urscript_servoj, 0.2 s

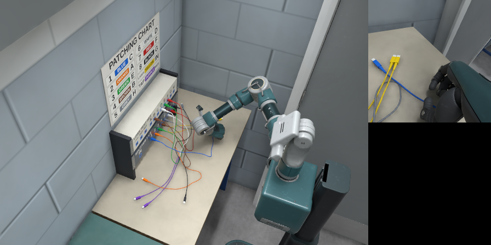R joints 102 59 -131 105 -104 101 20, 422 -412 19, 21 -34 -92, -83 -56 2, 6, tips 17 32 106, 18 62 108, 7 44 74, -10 40 66, -21 39 60. Torso joints 631. Base. Camera 146 774 1345, 25 -65 -72, -92 -39 4
servoj([1.7751, 1.0307, -2.2788, 1.8288, -1.8214, 1.7660, 0.3485])
rq_move(239)
set_thumb([0.017, 0.032, 0.106])
set_index([0.018, 0.062, 0.108])
set_middle([0.007, 0.044, 0.074])
set_ring([-0.010, 0.040, 0.066])
set_little([-0.021, 0.039, 0.060])
set_torso([0.631])
set_base([0.000, 0.000, 0.0000])

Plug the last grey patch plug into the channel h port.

servoj([1.7276, 0.9830, -2.2751, 1.7235, -1.7978, 1.7579, 0.3672])
set_thumb([0.018, 0.032, 0.106])
set_index([0.018, 0.063, 0.108])
set_base([0.000, 0.000, -0.0002])
